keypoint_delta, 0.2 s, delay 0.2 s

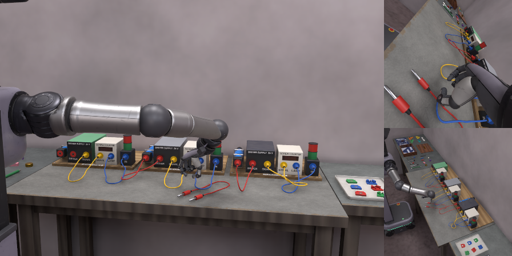R -2 420 1285, -1 100 0, -80 0 60, 12, tips 14 22 90, 14 57 92, 5 36 62, -9 34 56. Base. Camera 469, 0 19 98, 100 -1 0

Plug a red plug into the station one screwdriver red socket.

R502519497502500495498500505t500500500i500499500m500500500r500500500 B500500500
